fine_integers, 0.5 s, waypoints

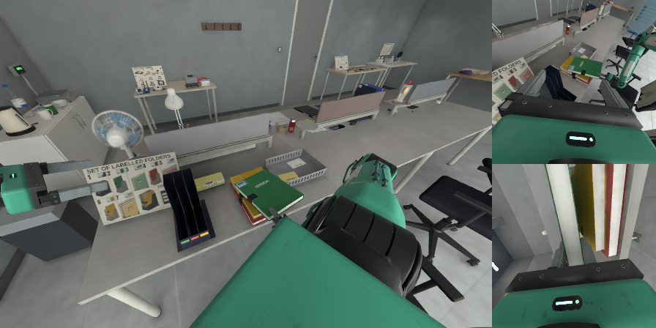R 330 -476 118, 90 -40 -17, -16 4 -99, 28. L 576 -22 520, 4 -93 -36, -100 -5 2, 110. Base. Camera 113 -64 791, 52 -56 -64, -73 -68 0
33041,-47609,11802,-11077,16428,-14168,2791,57617,-2243,52004,15275,-14296,10290,11000,0,0,0

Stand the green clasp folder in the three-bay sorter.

29288,-49725,12133,-13525,13378,-11556,1798,57583,-2243,52033,15283,-14295,10283,11000,-2,3,0
